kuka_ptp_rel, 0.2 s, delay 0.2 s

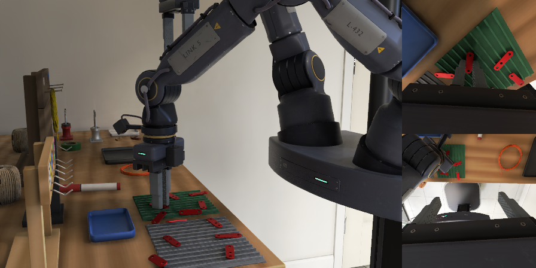R joints -26 18 0 86 -18 86 29, 429 -119 320, 0 0 -100, 0 -100 0, 110. L joints -18 61 10 81 -36 52 -2, 506 -16 18, 0 0 -100, -78 -62 0, 13. Torso joints 498. Camera 748 782 303, -38 -91 -18, -92 38 0

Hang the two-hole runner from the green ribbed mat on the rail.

R: PTP_REL {A1 -0.03, A2 -0.01, A3 0.01, A4 -0.12, A5 0.00, A6 0.13, A7 0.00}
L: PTP_REL {A1 3.39, A2 -5.02, A3 2.79, A4 3.03, A5 -0.09, A6 -1.67, A7 0.18}
L: GRIP(10.6)
